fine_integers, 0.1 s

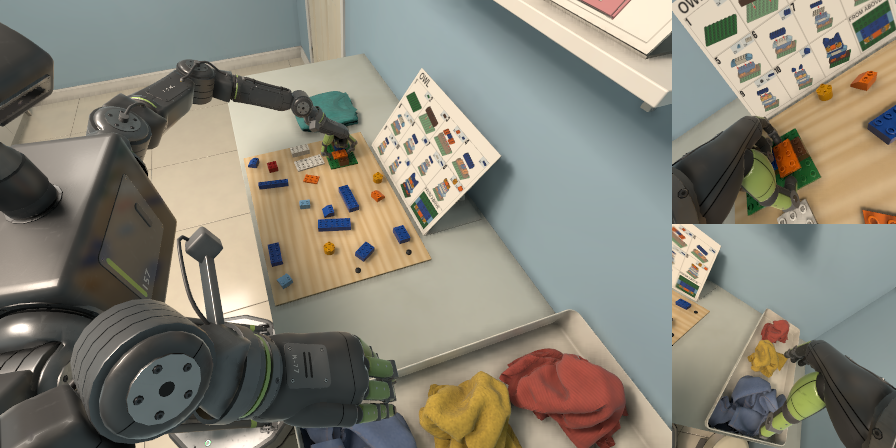R 370 -261 414, 0 0 -100, 100 0 0, 96, tips 15 -12 123, 21 106 124, 4 106 125, -13 107 122, -28 104 102. L 507 518 34, 1 -16 -99, -100 -10 1, 34, tips 16 -13 111, 16 -81 111, 6 -44 65, -10 -41 57, -22 -41 51. Base. Camera 377 -349 820, 7 59 -80, 99 -16 -3
37034,-26067,41409,-22200,-22208,3,9600,1494,-1202,12307,2112,10563,12425,395,10632,12533,-1255,10667,12163,-2815,10435,10223,50680,51763,3389,22412,-20338,1725,3430,1556,-1293,11114,1552,-8069,11093,638,-4376,6508,-964,-4108,5733,-2195,-4119,5149,0,0,0

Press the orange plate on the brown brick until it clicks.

37034,-26072,41405,-22200,-22208,-2,9600,1492,-1200,12307,2113,10562,12425,393,10631,12533,-1256,10666,12164,-2816,10434,10224,50743,51692,3787,22418,-20344,1731,3402,1555,-1294,11012,1546,-8066,11102,638,-4385,7106,-971,-4063,6185,-2140,-4027,5536,-1,-8,0
